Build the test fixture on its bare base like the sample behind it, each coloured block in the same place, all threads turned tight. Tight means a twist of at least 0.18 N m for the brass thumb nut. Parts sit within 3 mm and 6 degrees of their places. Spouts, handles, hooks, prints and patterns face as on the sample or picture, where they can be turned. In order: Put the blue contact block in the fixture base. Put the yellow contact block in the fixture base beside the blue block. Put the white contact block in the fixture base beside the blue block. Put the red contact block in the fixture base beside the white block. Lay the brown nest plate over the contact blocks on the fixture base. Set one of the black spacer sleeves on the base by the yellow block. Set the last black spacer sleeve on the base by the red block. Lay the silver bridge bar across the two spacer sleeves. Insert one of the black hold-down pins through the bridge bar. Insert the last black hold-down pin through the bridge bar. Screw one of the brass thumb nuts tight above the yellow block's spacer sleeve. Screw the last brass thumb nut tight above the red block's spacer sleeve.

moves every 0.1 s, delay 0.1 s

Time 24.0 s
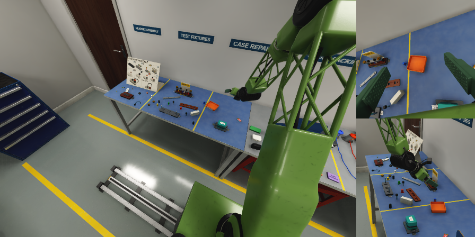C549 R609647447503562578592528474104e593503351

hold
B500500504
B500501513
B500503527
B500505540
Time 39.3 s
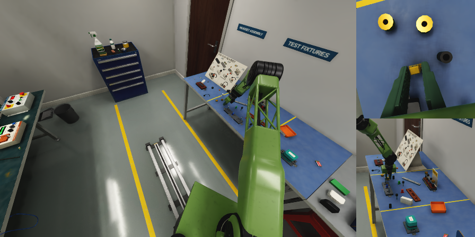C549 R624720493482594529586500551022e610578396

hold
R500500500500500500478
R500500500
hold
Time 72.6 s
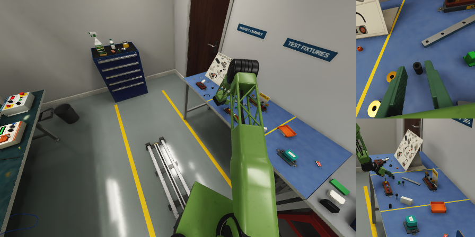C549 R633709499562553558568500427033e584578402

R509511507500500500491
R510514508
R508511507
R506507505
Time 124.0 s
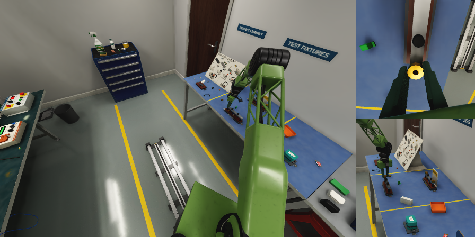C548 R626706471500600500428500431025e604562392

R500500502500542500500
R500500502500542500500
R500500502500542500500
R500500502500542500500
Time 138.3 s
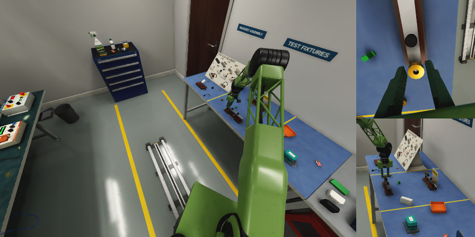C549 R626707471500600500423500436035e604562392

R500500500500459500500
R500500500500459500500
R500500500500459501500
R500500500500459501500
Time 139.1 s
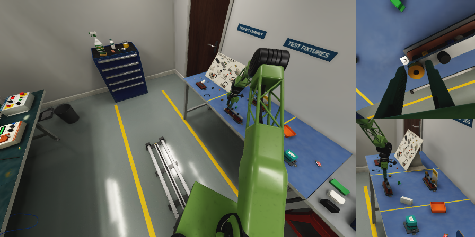C548 R626707471500600500536500407035e604562392

R500500500500459500500
R500499500500459500500
R500500500500467500500
R500500500500483500500
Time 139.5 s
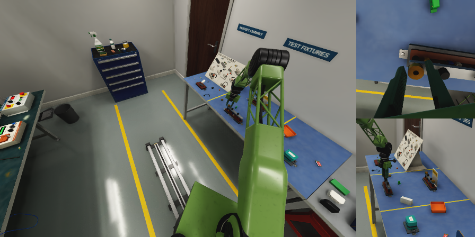C549 R626707471500600500582500443035e604562392

R500500500500495500500
hold
hold
R500500500500502500488
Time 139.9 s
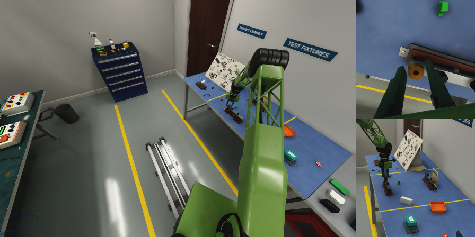C549 R626707471500600500587500451035e604562392

R500500500500506500500
R500500500500519500500
R500500500500534500500
R500500500500541500500
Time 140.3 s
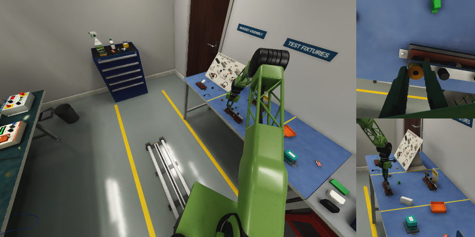C549 R626707471500600500576500435026e604562392

R500500501500541500500
R500500501500541500500
R499500501500541500500
R499500501500541500500
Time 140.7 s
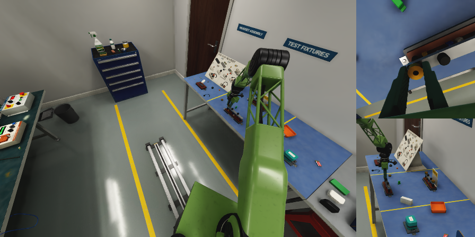C548 R626707471500600500524500403026e604562392

R500500501500542500500
R500500501500542500500
R500500501500541500500
R499500501500541500500
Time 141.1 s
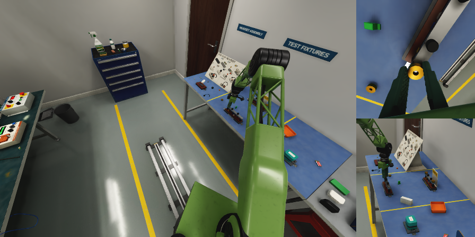C548 R626707471499600500463500407026e604562392

R499500502499541500500
R499500502499541500500
R500500502500542500500
R500500502501542500500
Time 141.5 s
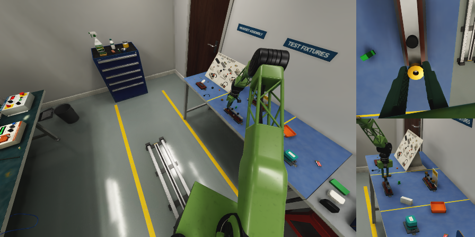C549 R626707471500600499416499446026e604563392

R500500502501541500500
R500500502500541499500
R500500502500541499500
R500500502500541500500
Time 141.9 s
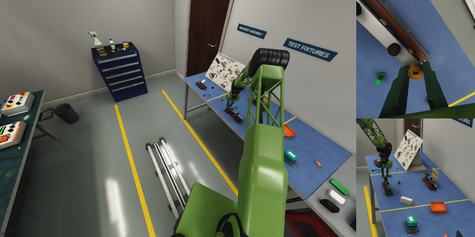C548 R626707471500600499400500505026e604562392

R500500502501542500500
R500500502501542499500
R500500502500541500500
R500500502500541500500
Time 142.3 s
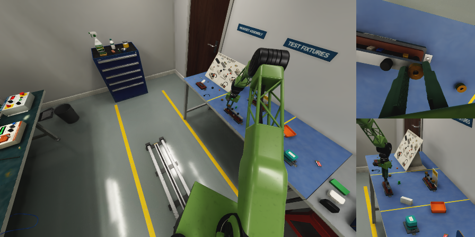C548 R626707471500600500421500562025e604562392

R501500502500541499500
R501500502500541499500
R501500502500542499500
R501500502500542500500
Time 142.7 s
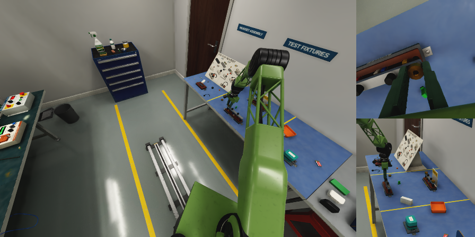C548 R626707471499600500472500596025e604562392

R501500501500541500500
R501500501500541499500
R501500501500541499500
R501500501500541500500
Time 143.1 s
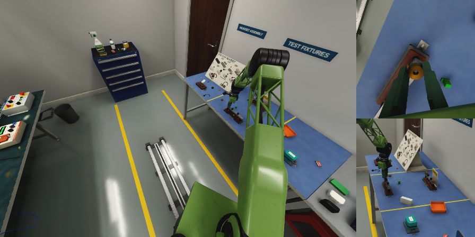C549 R626707471500600500532500595025e604562392

R501500501500542500500
R501500501500542500500
R501500501500541500500
R501500501500541500500
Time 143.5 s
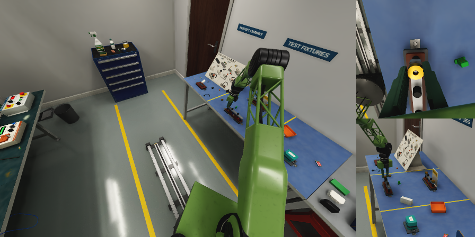C549 R626707471500600500581500558025e604562392

R501500501500542500500
R500500501500541500500
R500500500500530500500
R500500500500514500500
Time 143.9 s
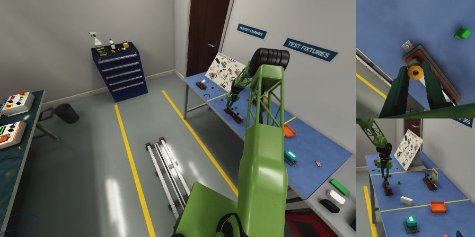C549 R626707471500600500600500502025e604562392

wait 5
R500499501
hold
hold
R500499501500483500510
R500499501500466500509
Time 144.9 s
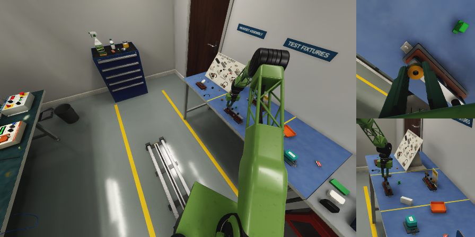C549 R626707471500600500600500496025e604562392

R499500500500459500500
R500501500500458500500
R500500500500459500500
R500500500500459500500
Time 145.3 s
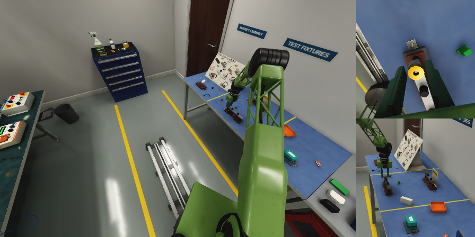C549 R626707472500600500587500549035e604563392

R500500500500459500500
R500500500500459500500
R500500500500458500500
R500500500500458500500
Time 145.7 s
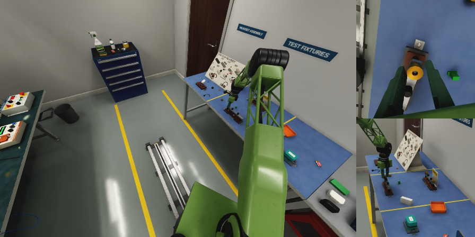C549 R626707471500600500543500590035e604563392

R500500500500459500500
R500500500500459500500
R500500500500459501500
R500500500500459501500
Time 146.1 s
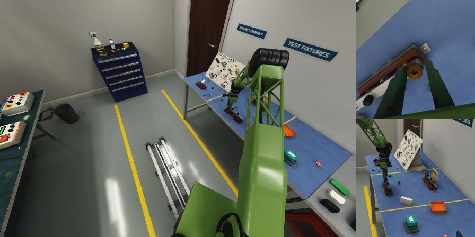C549 R626707472500600500482500598035e604562392

R500500500500459500500
R500499500500458500500
R500500500500458500500
R500501500501459500500
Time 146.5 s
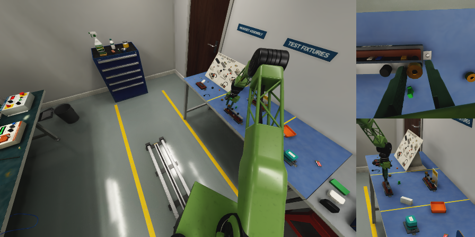C549 R626707472500600500428500570035e604563392

R500500500501459500500
R500499500500459500500
R500500500500459500500
R500501500500459500500
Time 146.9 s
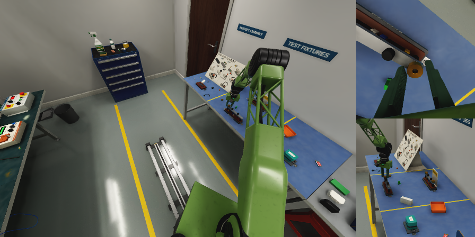C549 R626707472500600500401500516035e604562392

R500500500500458500500
R500500500500458500500
R500500500500459500500
R500500500500459500500
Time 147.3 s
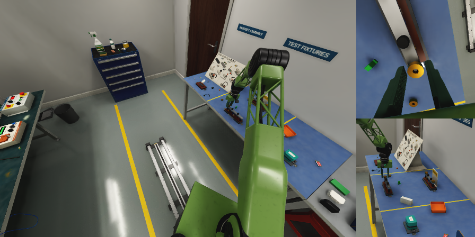C549 R626707472500600500411500455035e604562392

R500500500500459500500
R500500500500459500500
R500500500500459500500
R500500500500458500500
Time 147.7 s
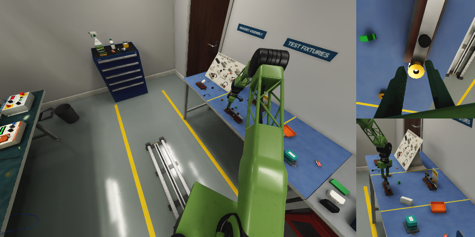C549 R626707472500600500453500412035e604563392

R500500500500458500500
R500500500500459500500
R500500500500459500500
R500500500500459500500
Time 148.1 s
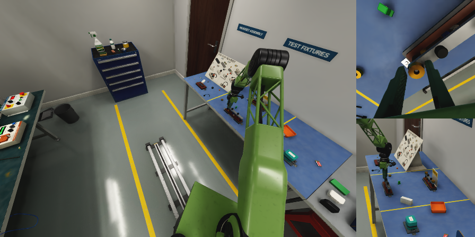C549 R626707471500600499513499401035e604563392

R500500500501459500500
R500500500500459501500
R500499500500459500500
R500500500500466500500
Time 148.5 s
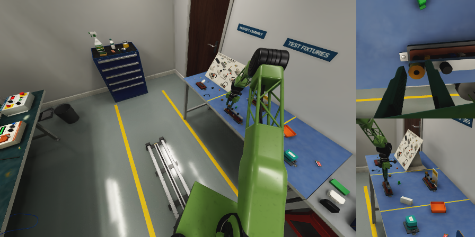C549 R626707472500600500568500427035e604563393

R499500500500482500500
hold
hold
hold
